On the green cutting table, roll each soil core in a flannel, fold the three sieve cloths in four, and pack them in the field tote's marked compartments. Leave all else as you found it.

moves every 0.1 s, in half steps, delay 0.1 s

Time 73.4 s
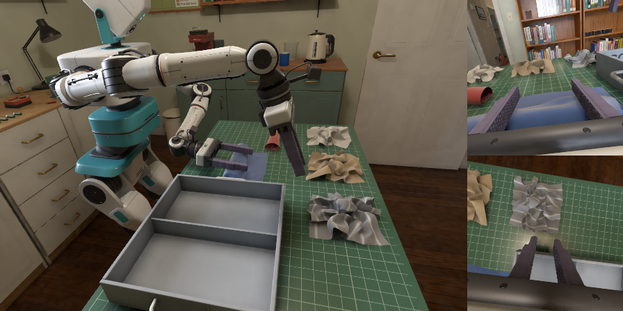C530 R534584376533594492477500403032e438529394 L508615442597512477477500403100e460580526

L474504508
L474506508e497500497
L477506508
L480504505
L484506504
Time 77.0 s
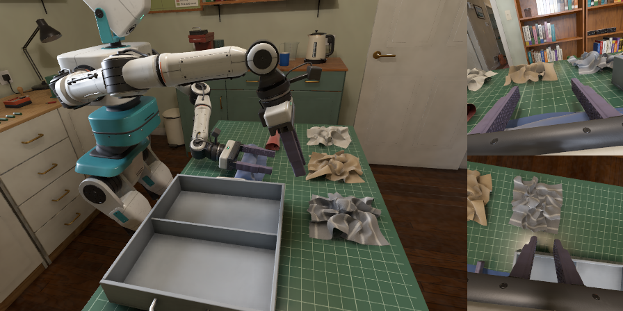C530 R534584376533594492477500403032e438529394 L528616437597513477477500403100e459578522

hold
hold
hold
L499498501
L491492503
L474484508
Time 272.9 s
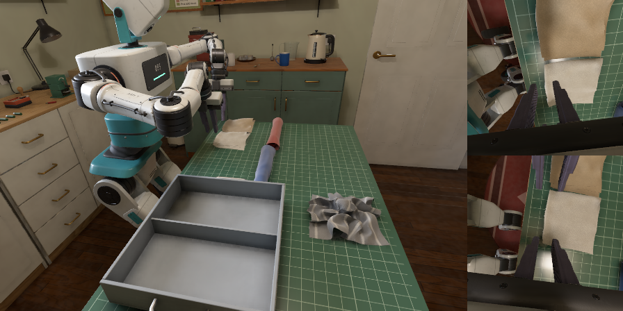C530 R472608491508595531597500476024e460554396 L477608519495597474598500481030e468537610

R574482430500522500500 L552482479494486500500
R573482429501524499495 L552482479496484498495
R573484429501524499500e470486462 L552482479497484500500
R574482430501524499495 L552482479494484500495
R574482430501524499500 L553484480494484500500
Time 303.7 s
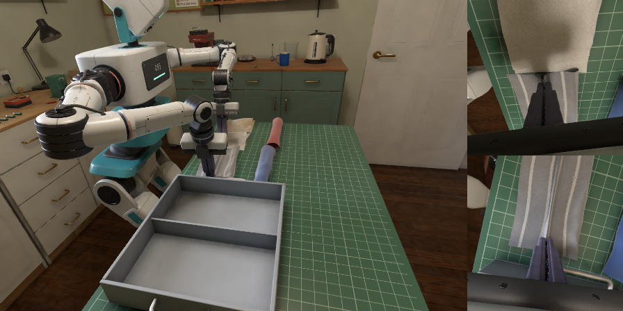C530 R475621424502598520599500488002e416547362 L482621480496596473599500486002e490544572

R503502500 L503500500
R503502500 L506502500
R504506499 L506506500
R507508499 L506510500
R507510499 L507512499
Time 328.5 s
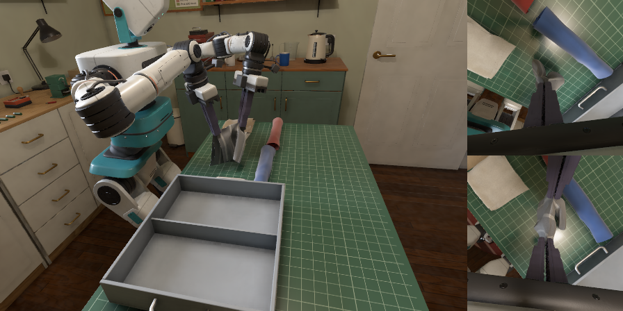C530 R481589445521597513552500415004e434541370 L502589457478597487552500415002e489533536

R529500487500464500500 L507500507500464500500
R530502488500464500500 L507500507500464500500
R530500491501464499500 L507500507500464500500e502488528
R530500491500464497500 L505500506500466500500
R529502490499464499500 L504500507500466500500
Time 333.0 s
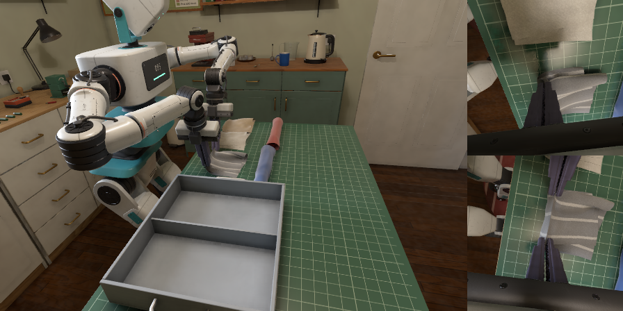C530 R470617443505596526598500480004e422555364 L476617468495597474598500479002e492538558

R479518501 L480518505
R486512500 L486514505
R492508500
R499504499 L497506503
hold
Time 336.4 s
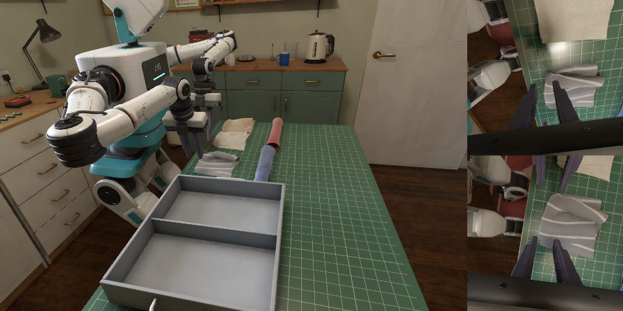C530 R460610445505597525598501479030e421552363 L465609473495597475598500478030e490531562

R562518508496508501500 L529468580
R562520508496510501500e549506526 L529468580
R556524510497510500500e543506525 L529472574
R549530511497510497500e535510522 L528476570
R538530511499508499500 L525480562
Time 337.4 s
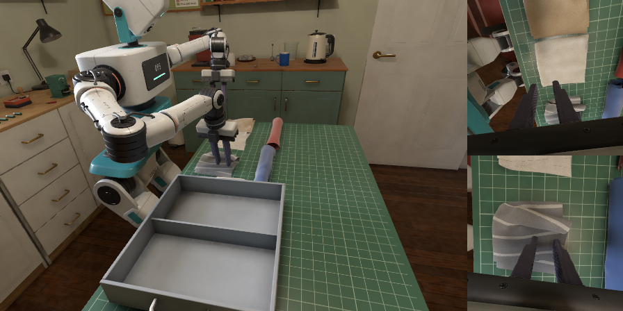C530 R484623450507598520594500466030e439557374 L479596509494597475597500476030e476531600

R508504523 L511496517
R508502526 L509498516
R509500527 L508498514
R511498526 L505498511
R512498527 L505498509
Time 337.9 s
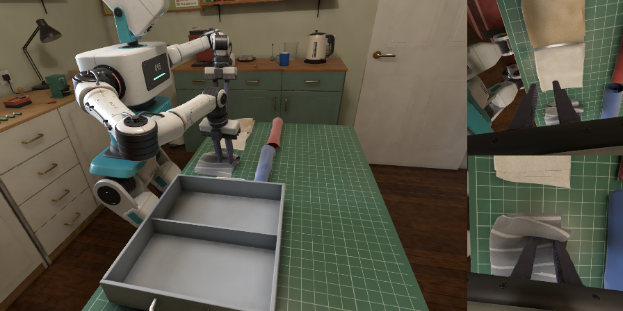C530 R486624456507598520594500466030e444559378 L482594513494597475597500476030e473532604

R511498526 L505498509
R508498520 L505498509
R505500514 Le496494504
R503500509 L501500501
hold
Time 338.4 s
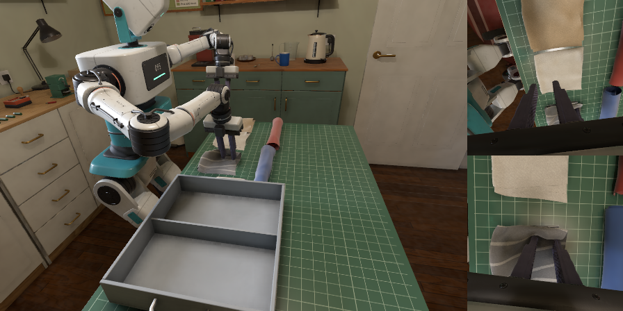C530 R489623462507598520594500466030e449559383 L483594516494597475597500476030e471532606

hold
R500496497500498500500
R499490493500496500500
R496484487500492500500
R496480481500488500500
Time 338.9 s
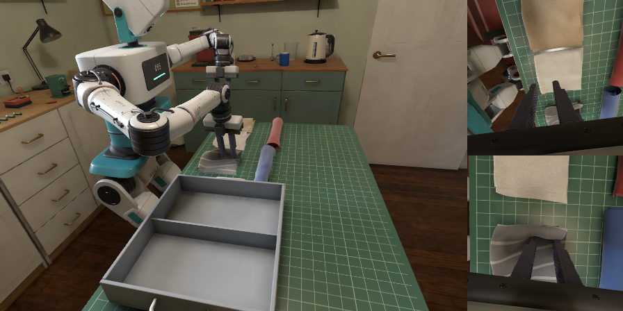C530 R489622462507598520595500468030e449559382 L483594516494597475597500476030e471532606

R495484472500480500500
R494490464500474500500
R494494467500476500500
R496496476500482500500
R499500487500490500500
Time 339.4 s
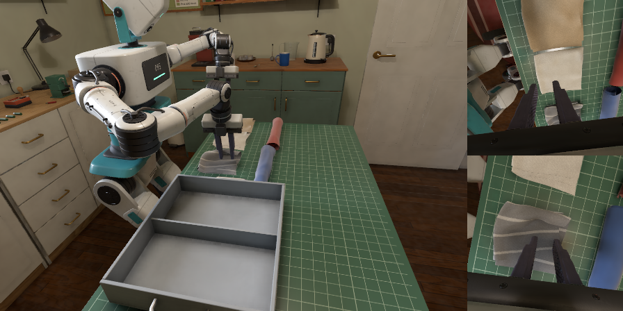C530 R487618454503598521599500487030e444556378 L483594516494597475597500476030e471532606

hold
hold
hold
R499512496499490501500
R499522493500478500500
R497524494500478500500
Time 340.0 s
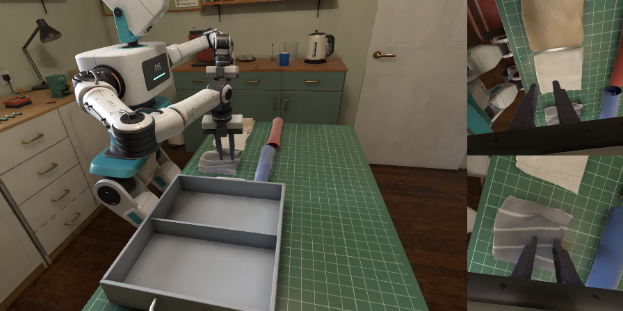C530 R487619453502598521600500491030e443557377 L483594516494597475597500476030e471532606

R497520497500484500500
R499516499
R500510500
R500504497500502500500
R499502496500504500500
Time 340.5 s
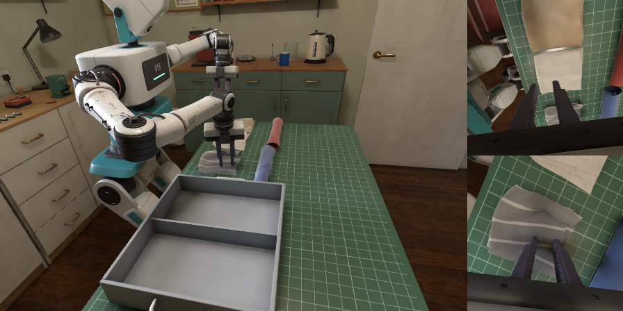C530 R487624452499598521600500505030e443559377 L483594516494597475597500476030e471532606

R499502493500508500500
R498502489500510500500
R498502486500512500500
R498502486499512501500
R496502484499512501500
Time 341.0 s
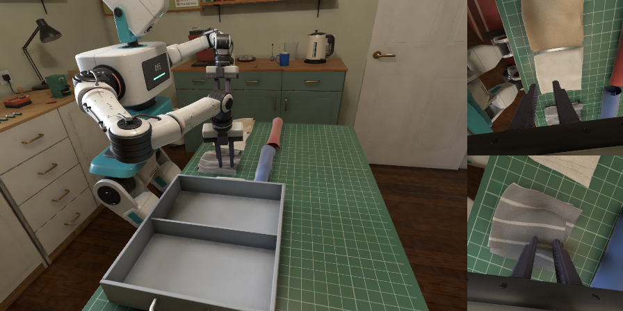C530 R486624449501598522600500498030e440559375 L483594516494597475597500476030e471532606

R496502484500512500500
R496502487500510500500
R497502491500508500500
R499502496500506500500
R499500496
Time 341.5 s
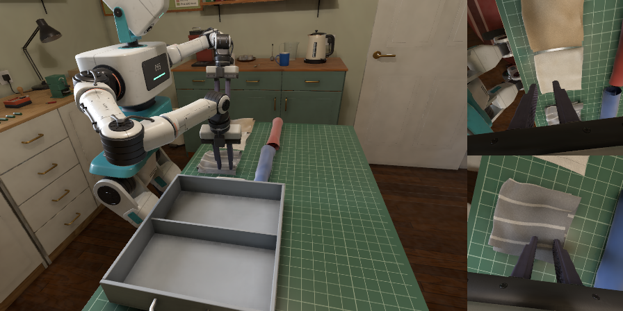C530 R486624446503598521599500488030e437559373 L483594516494597475597500476030e471532606

R500496497
R499488501
R493474507500502500500
R487466510500504500500
R490476507
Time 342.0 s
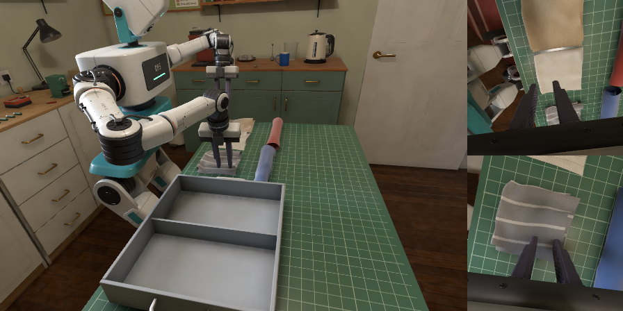C530 R485623446503598521599500486030e437557372 L483594516494597475597500476030e471532606

hold
R500500500
Re501490499
hold
hold
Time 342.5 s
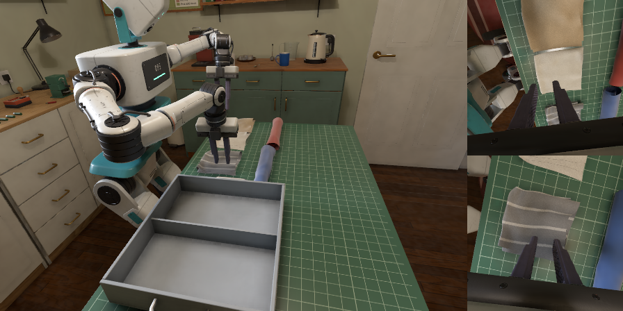C530 R483619447503598521599500485030e437555372 L483594516494597475597500476030e471532606

R490496507499502501512
R477494516497502500500
R464490526496502498500
R454490533494504497500
R451490535494504497500
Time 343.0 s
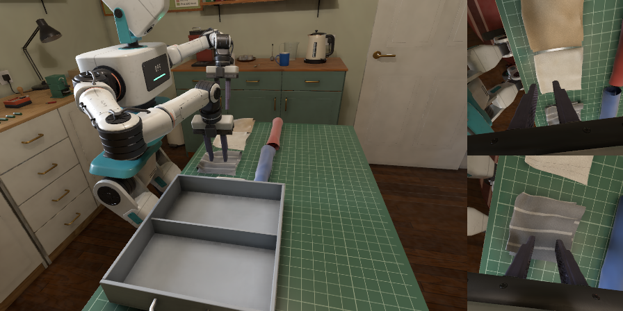C530 R479617450504598519599499483042e438555373 L483594516494597475597500476030e471532606

R452494534494504497500
R461502529494502497500
R470510520496502498500
R480512514499502499500
R487508510499502499500
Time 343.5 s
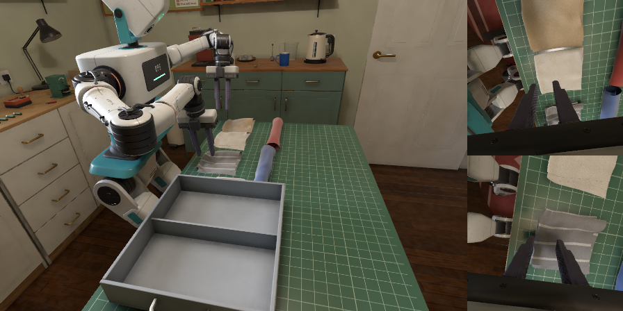C530 R467617458508599513598495480042e443555377 L483594516494597475597500476030e471532606

R494504505
R497502503
hold
hold
R497510500
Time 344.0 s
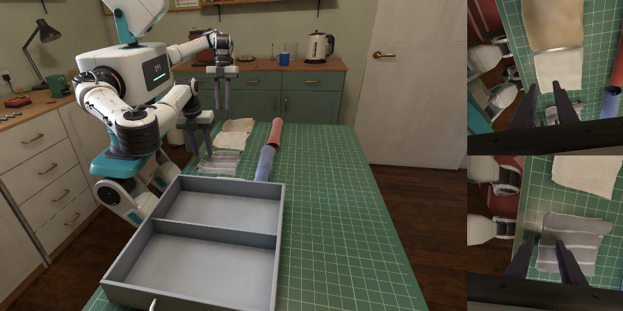C530 R465618460509599513598494479042e444555378 L483594516494597475597500476030e471532606

R496520501
R497522500
R500522500
R500518500
R500512500
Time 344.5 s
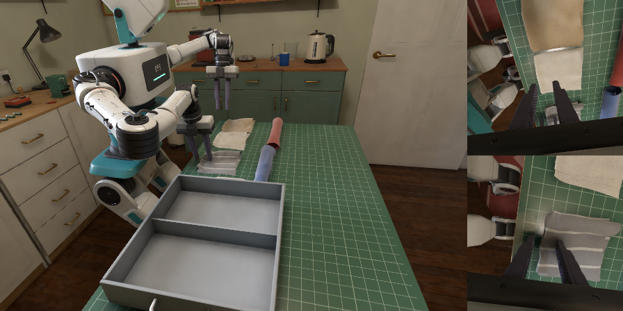C530 R465623460509599513598494479042e444558378 L483594516494597475597500476030e471532606

R500508500
R500506500
R500504500
hold
hold
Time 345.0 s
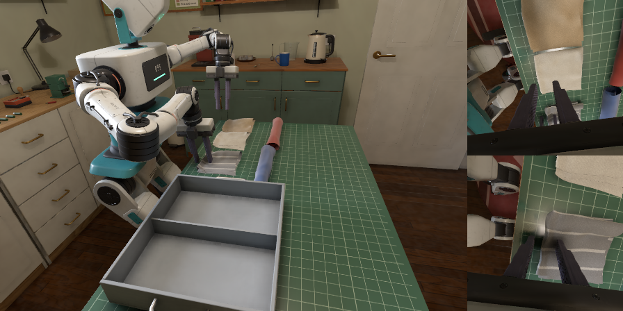C530 R465625460509599513598494479042e443559378 L483594516494597475597500476030e471532606

hold
R503500500500500500497
R504500499
R507500499
hold
R503500500500500500497
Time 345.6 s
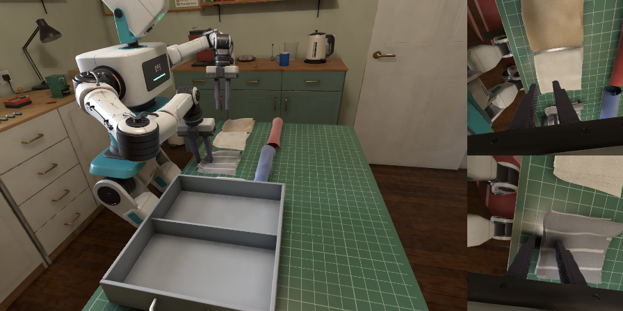C530 R466625460509599513598494479039e443559378 L483594516494597475597500476030e471532606

R504500499
R504500499500500500497
hold
R503500500500500500497
hold
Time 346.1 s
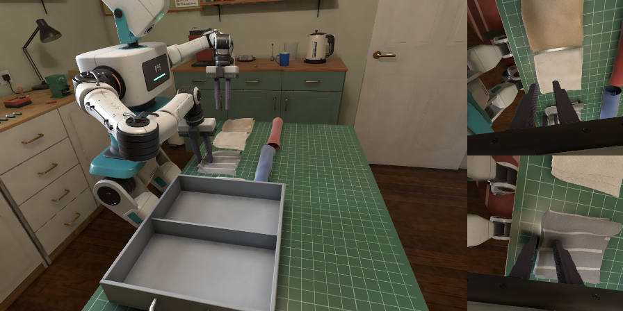C530 R467625459509599513598494479030e444559378 L483594516494597475597500476030e471532606

R503498500500500500497
R504498499
R504500499500500500497
hold
R503500500500500500497
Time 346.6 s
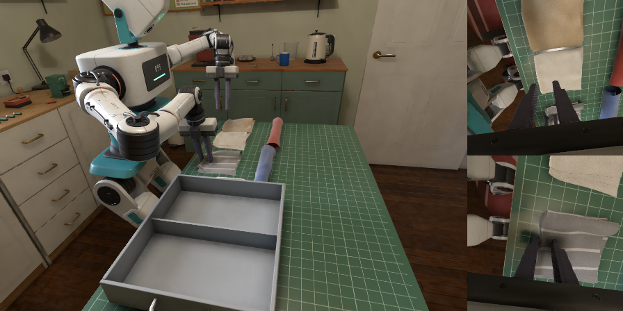C530 R468625459509599513598494479024e444559378 L483594516494597475597500476030e471532606

R504500499
R504500499500500500497
R504500499
R504500499500500500497
hold
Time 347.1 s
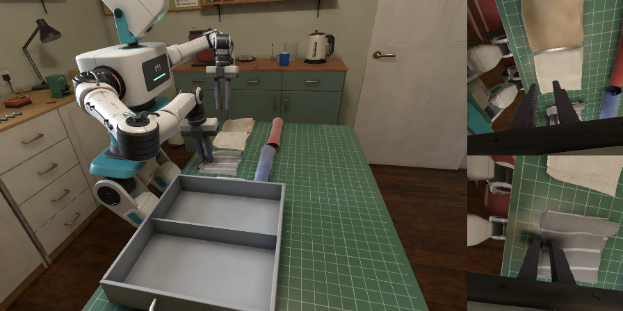C530 R468625459508599513598494479015e444559378 L483594516494597475597500476030e471532606

R501500499500500500497
R503500500
R503500500500500500497
hold
R500500500500500500497
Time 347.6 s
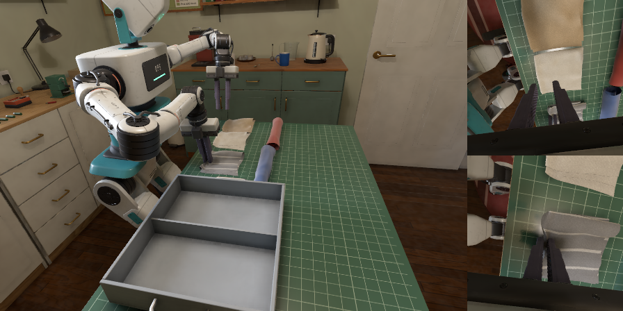C530 R469625459508599513598494479008e444559378 L483594516494597475597500476030e471532606

hold
hold
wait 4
R500498500501500504540
R500496500501500507540
R503494500501500507540
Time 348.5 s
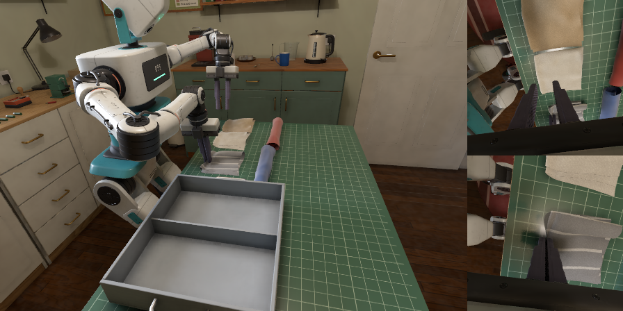C530 R469624459506599513598497479003e444559378 L483594516494597475597500476030e471532606

R503494500500500503532
R503494500500500500500
R503494500
R504496499
R504500499
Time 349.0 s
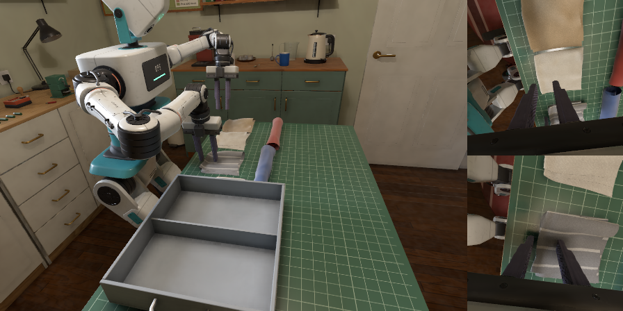C530 R470623459504599514598499479044e444558378 L483594516494597475597500476030e471532606

R501506499
R500512500
R500512500
R500508500
R500506500
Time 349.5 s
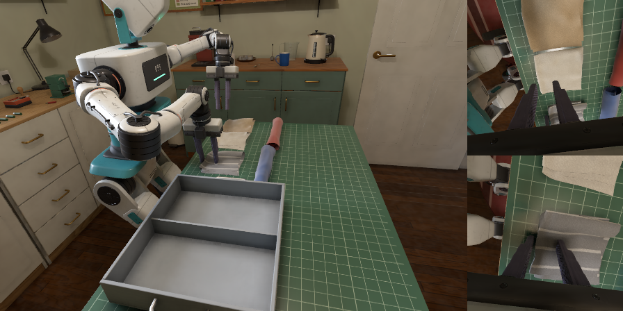C530 R470625459504599514598499479044e444559378 L483594516494597475597500476030e471532606

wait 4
R503504500500500500497
R504504499
R506504497
R506504497501500501496
R504504499
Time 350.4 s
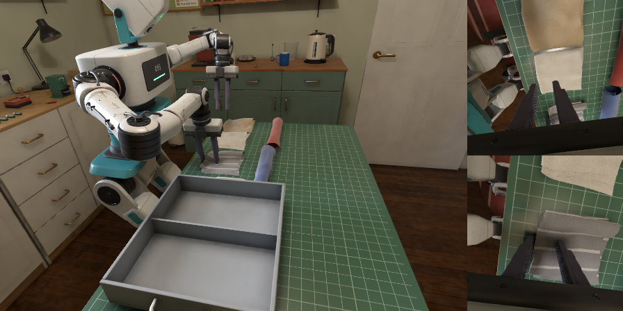C530 R471625459505599513598498479042e444559378 L483594516494597475597500476030e471532606

R504504499500500500497
hold
R504504499499500501497
hold
R503504500501500501497
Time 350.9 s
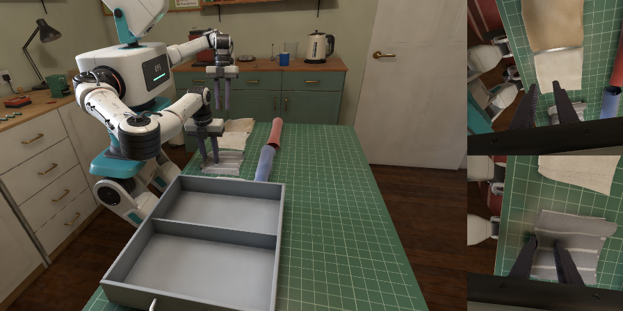C530 R472625458505599513598498479033e445559378 L483594516494597475597500476030e471532606

R504504499
R504504499500500500497
R504504499
R504504499500500500497
R504504499
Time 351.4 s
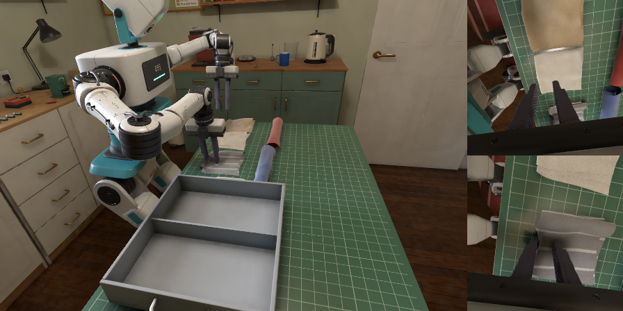C530 R473625458504599513598498479028e445559378 L483594516494597475597500476030e471532606

R506504497500500500497
R506504497
R506504497500500500497
R506504497
R506504497500502500497
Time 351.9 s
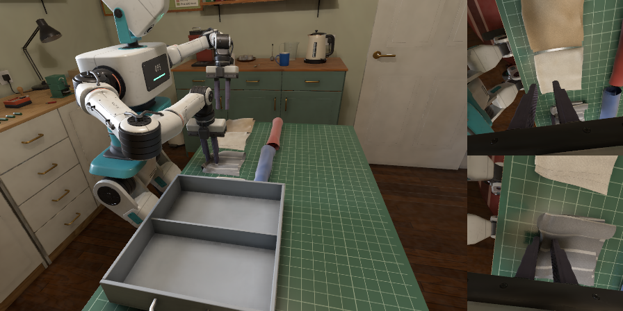C530 R474625458504599514598499479022e445559378 L483594516494597475597500476030e471532606

R506504497
R506504497500500500497
hold
R504504499500500500497
hold
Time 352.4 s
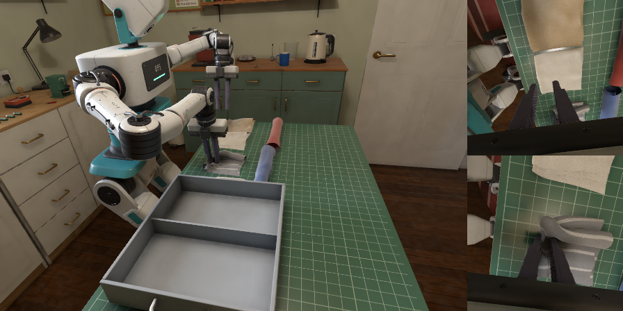C530 R474625458504599514598499479017e445559378 L483594516494597475597500476030e471532606

R501504499499500499497
hold
R501504499500500500497
hold
R500504497500500500497
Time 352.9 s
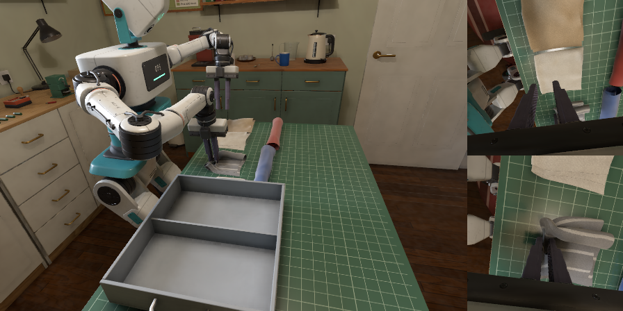C530 R475625458505599514598498479011e445559379 L483594516494597475597500476030e471532606

hold
R500504497499500501497
hold
hold
hold
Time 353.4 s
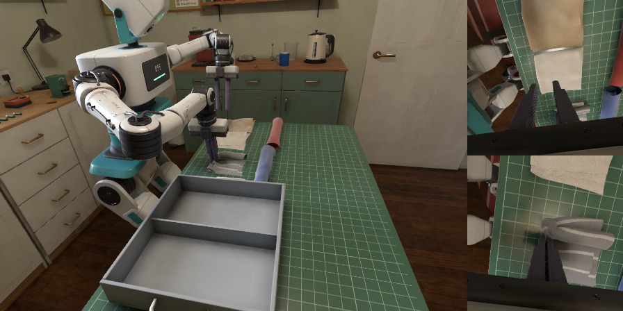C530 R475625458504599514598499479002e445559379 L483594516494597475597500476030e471532606

hold
R499502499
R499500499
R499498499
R499494499
R501488499
R501482499
R503478500
R504476499
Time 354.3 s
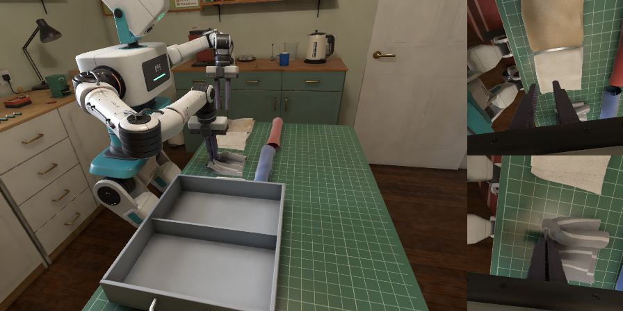C530 R475622458504599514598499479002e445558378 L483594516494597475597500476030e471532606

R504476499
R504478499
R503486500
hold
hold
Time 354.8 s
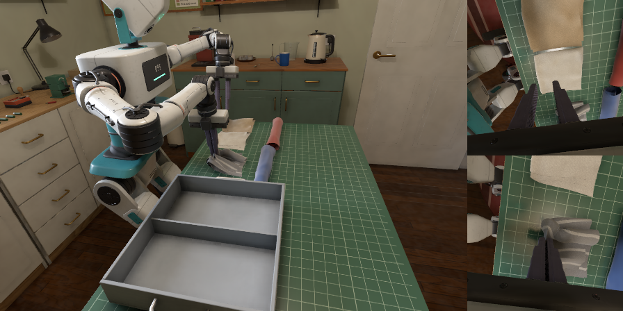C530 R476616457504599514598499479002e446555379 L483594516494597475597500476030e471532606

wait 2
R496504501
R490506504
R483512505
R476518506e495502494
R472520505
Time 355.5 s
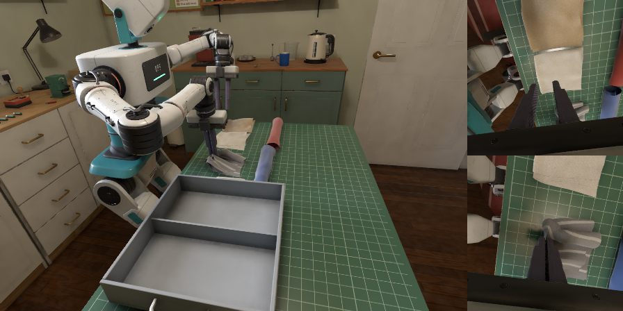C530 R474618458504599513598499479002e445556379 L483594516494597475597500476030e471532606

R472520505 L500500500
R473520503
R476516504
R479512504
R481506504
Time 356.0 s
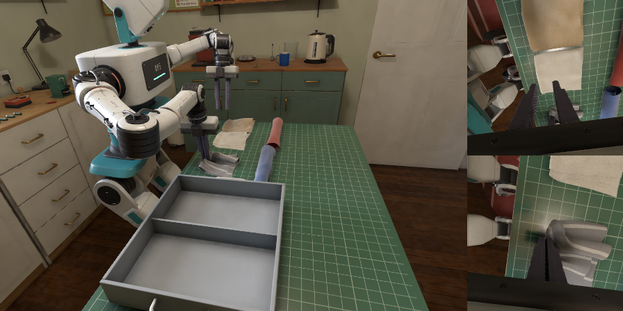C530 R466623459504599513598499479002e444558378 L483594516494597475597500476030e471532606

R486502502
R491502503
R496502501
hold
hold
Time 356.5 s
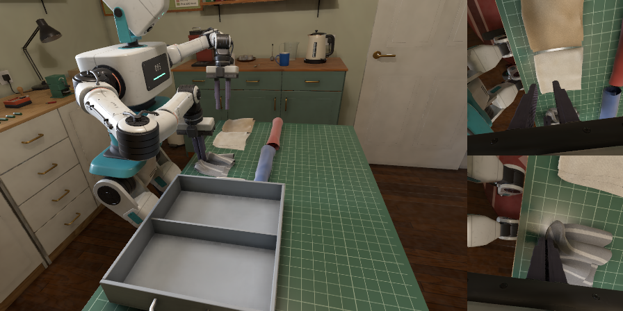C530 R463624460504599513598499479002e444559378 L483594516494597475597500476030e471532606

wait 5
R496500501500500500520
R491500503
R489502502
R486502502496500501500
R483500502
R480500502496500501500
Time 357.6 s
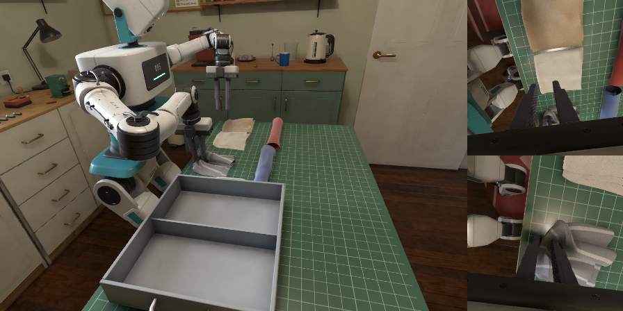C530 R461624460504599512598499479022e444559378 L483594516494597475597500476030e471532606

R479500504496500501500
R479500504496500501500
R479500504496500501500
R479500504496500501500
R480500505
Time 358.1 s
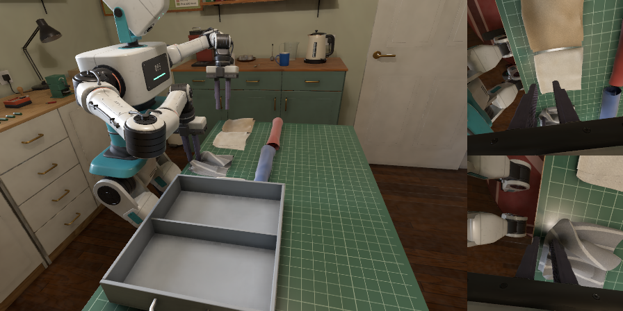C530 R455624461503600508598499479022e447559381 L483594516494597475597500476030e471532606

R484498504
R491490503
R499480501
R511464498503500500500
R523452495507500499500
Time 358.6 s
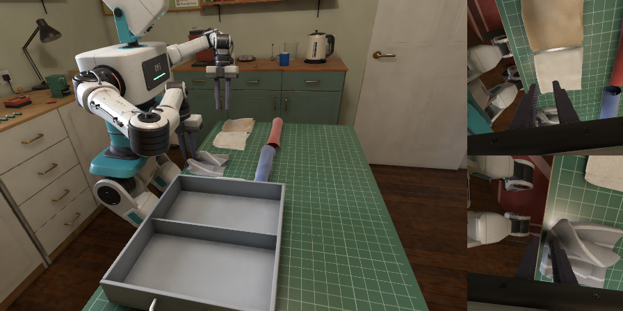C530 R452622462503600507598499479022e449558382 L483594516494597475597500476030e471532606

R534452493509500497500
R537460493507500499500
R526478495504500499500
hold
hold
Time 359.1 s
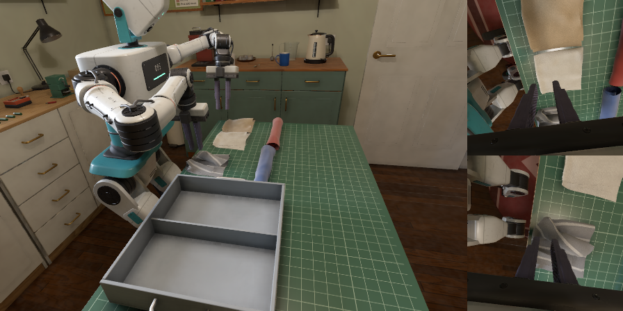C530 R460611461504599513598498479022e445553378 L483594516494597475597500476030e471532606

hold
R506502489506500500495 L499504484
R514506474510502499500 L500510465499504501500
R521510458514504498500 L499514443497506500500
R526510451517506498495 L499518432496506501500
